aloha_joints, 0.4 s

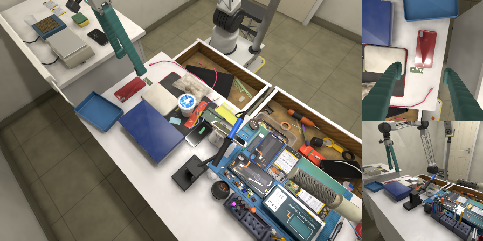R joints 0 17 89 0 78 0, 785 -3 153, -9 0 -100, 0 -100 0, 124. Torso joints 140. Camera 1013 578 728, -28 -34 -90, -71 70 -4
[0.004, 0.302, 1.557, 0.000, 1.369, -0.004, 0.65, 0.140]

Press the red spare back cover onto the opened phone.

[0.006, 0.357, 1.570, -0.001, 1.330, -0.005, 0.35, 0.140]
